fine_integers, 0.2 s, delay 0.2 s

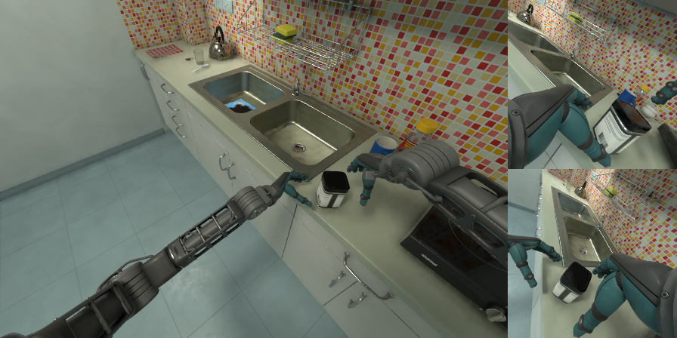R 685 -55 172, 1 0 -100, 90 43 1, 96, tips 16 -11 123, 21 104 125, 4 105 126, -13 105 122. L 683 75 69, 39 -82 -42, -90 -43 0, 96, tips 15 9 124, 21 -101 126, 4 -102 125, -13 -103 122. Camera 230 36 639, 59 31 -75, 46 -89 0
68517,-5517,17169,16694,26515,49,9600,1560,-1060,12331,2098,10424,12473,358,10477,12567,-1285,10483,12179,68260,7479,6864,19022,-12015,12169,9576,1518,899,12397,2113,-10147,12564,374,-10207,12528,-1254,-10315,12177

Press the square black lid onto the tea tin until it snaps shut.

64639,-11205,19120,16713,26577,-5,9600,1553,-1128,12320,2092,10404,12497,365,10531,12551,-1279,10479,12183,64958,11242,8348,18988,-12013,12160,9561,1529,889,12364,2109,-10232,12565,379,-10229,12526,-1246,-10346,12170
